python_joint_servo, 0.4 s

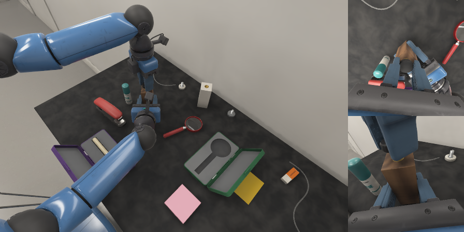R joints -5 12 70 67 -38 104, 655 -38 38, 70 63 -34, 67 -74 0, 44. L joints -24 52 45 0 -97 -170, 652 -42 125, -1 0 -100, -25 -97 0, 28. Torso joints 727. Base. Camera 333 -415 619, 46 35 -82, 64 -77 3
right.servo_j([-0.088, 0.207, 1.230, 1.169, -0.662, 1.817])
right.gripper.move(0.044)
left.servo_j([-0.422, 0.906, 0.788, 0.004, -1.700, -2.968])
left.gripper.move(0.028)
torso.move(0.727)
base.move(0.000, 0.000, 0.000)

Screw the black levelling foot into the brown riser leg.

right.servo_j([-0.088, 0.207, 1.230, 1.171, -0.661, 1.813])
right.gripper.move(0.035)
left.servo_j([-0.423, 0.904, 0.796, 0.001, -1.702, -2.967])
left.gripper.move(0.043)
